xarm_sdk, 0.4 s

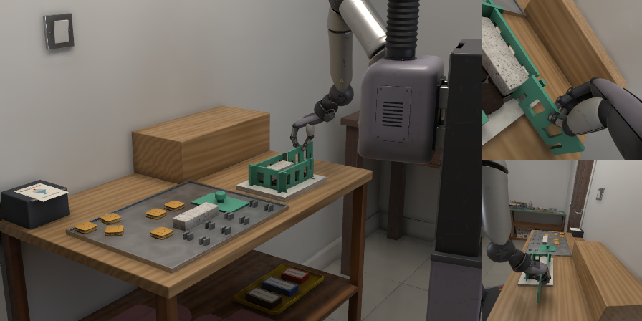R 381 -368 879, 9 3 -100, 100 -4 8, 0, tips 14 34 103, 18 49 105, 5 46 103, -10 59 103. Base. Camera -175 1415 1421, 37 -88 -30, -92 -38 -1
arm.set_servo_cartesian([380.9, -367.8, 879.1, 175.2, -1.7, 87.6])
arm.set_gripper_position(0)
arm.move_thumb(14.0, 34.5, 102.9)
arm.move_index(18.0, 48.6, 104.6)
arm.move_middle(4.8, 45.6, 102.9)
arm.move_ring(-10.0, 59.0, 103.2)
base.move(0.0, 0.0, 0.0)

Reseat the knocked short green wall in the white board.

arm.set_servo_cartesian([363.9, -384.3, 879.1, 175.1, -1.7, 87.6])
arm.move_thumb(13.5, 56.3, 91.6)
arm.move_index(17.3, 39.2, 101.0)
arm.move_middle(4.3, 36.3, 97.9)
arm.move_ring(-10.0, 59.5, 102.7)
